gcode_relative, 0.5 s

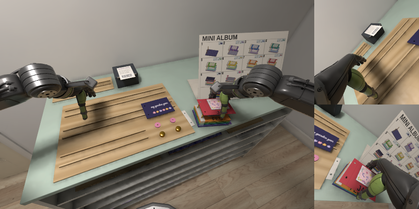R 508 -194 879, 1 -3 -100, 98 18 0, 86, tips 15 -4 125, 23 97 126, 6 97 126, -10 43 56, -22 42 51. L 446 311 893, 2 1 -100, -98 -18 -2, 96, tips 15 12 123, 21 -106 124, 4 -106 126, -12 -107 122, -28 -104 102. Base. Head 6 46. Camera 102 9 1278, 69 7 -72, 10 -100 0

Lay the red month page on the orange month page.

T1 G91 G1 X-0.9 Y3.7 Z-15.9 A-0.2 B0.0 C-0.2 S71.0
